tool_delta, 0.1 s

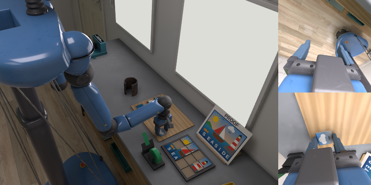R 137 1068 922, 0 100 0, 84 0 54, 52. L -583 1096 1447, 0 100 1, 75 1 -66, 94. Base. Camera 1092, 0 64 76, 100 -1 0

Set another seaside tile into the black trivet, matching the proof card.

R500500501500500500497 B500500500
